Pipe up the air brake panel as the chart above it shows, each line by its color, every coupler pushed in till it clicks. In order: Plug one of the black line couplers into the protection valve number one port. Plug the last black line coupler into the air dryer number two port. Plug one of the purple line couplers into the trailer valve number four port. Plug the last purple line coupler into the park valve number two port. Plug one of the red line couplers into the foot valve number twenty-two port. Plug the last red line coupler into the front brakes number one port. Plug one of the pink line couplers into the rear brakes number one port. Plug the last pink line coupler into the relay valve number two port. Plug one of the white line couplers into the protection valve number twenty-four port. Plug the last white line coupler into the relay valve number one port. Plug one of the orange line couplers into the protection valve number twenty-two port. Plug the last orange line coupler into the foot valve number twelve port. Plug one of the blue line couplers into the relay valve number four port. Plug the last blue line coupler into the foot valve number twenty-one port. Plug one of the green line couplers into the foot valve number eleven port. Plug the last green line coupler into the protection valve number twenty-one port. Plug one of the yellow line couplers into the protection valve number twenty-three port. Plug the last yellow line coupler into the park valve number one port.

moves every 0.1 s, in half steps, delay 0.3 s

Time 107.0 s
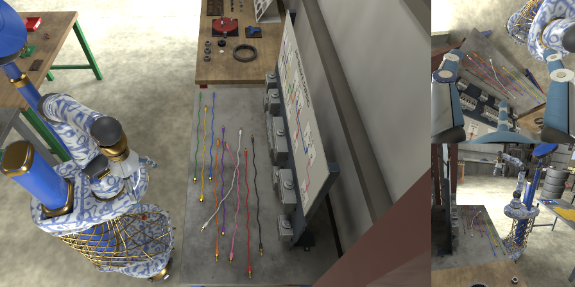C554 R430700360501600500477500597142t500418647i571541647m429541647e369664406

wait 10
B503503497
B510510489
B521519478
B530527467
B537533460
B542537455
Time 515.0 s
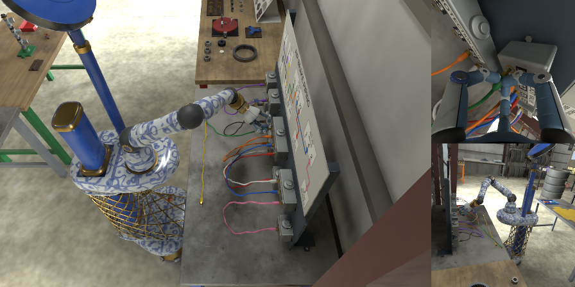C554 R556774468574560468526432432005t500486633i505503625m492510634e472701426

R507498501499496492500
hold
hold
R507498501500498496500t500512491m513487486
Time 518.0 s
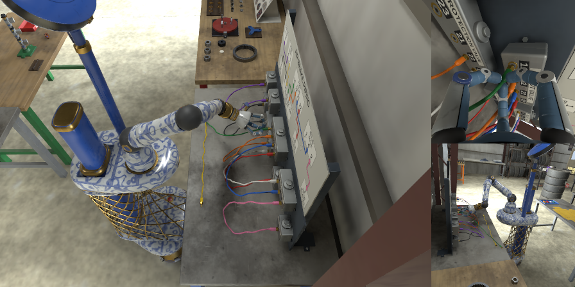C554 R552775469588543478519426435009t500490633i512506634m488506634e471700424

Rt500504496i494497497m508495494
hold
Rt500504497
hold
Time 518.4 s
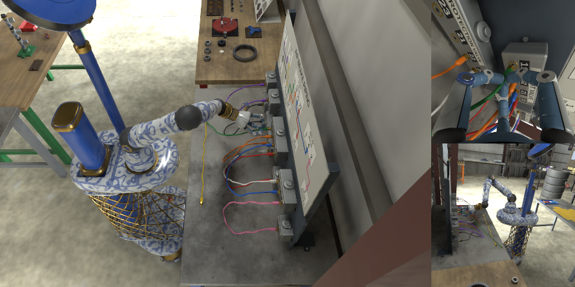C554 R552775469588543478520427435007t500492633i512507632m489507634e471700424

hold
R504500498
R504498500
R506496499
R511494500
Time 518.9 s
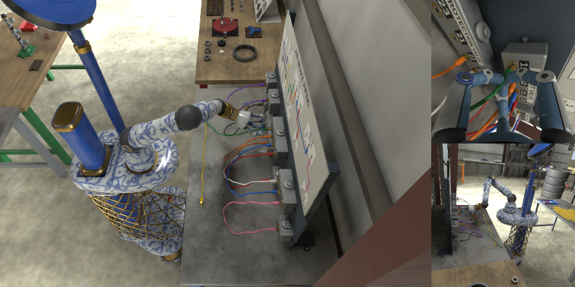C554 R552775469588543478519426435007t500492633i512506632m489506634e471700424

R514494498
R519498498
R521500498t500506497i494497497m509495495e507510495
R524500496i494497497m510495494
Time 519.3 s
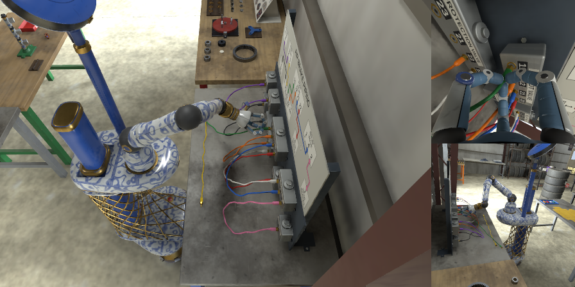C554 R553774470588543478520427435007t500491633i511506632m489506634e471699424

R527500497t500507496i493496496m511494493
R525500498
Rt500509495i493496495m513494492
R521502498
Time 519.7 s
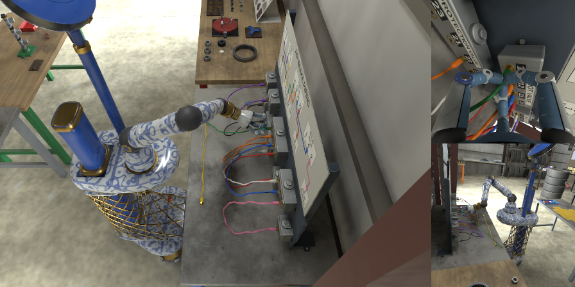C554 R554774470587543478520427435007t500491633i510506631m488506633e471700423

R510502498t500510494i492495495m515493491
R501504497
R498504496t500511493i490494493m516492490
hold
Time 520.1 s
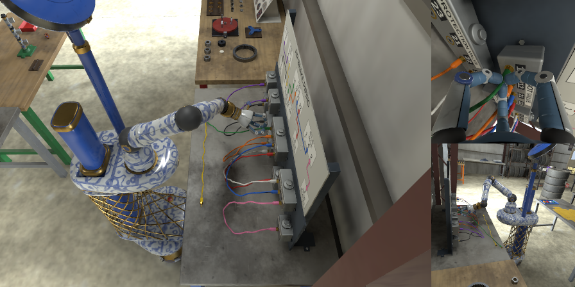C554 R554774470588543478520426435007t500490633i510506631m488506633e471700423

Rt500512492i489493492m517491488
Rt500510493i495497497m514492490
hold
Rt500504495i499499499m509495493
